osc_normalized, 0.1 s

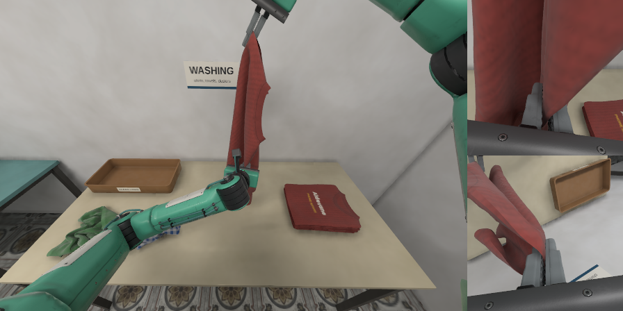R 658 -38 1589, 17 44 -88, 6 89 45, 3. L 598 -49 1200, 91 -24 -35, -26 -97 -1, 8. Base. Head 0 38. Camera 143 0 1609, 79 0 -62, 0 -100 0

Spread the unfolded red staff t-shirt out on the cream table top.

[0.000, 0.000, 0.000, 0.000, 0.000, 0.000, 1.00, 0.000, 0.000, 0.000, 0.000, 0.000, 0.000, 0.94, 0.000, 0.000, 0.000, 0.000, 0.000]
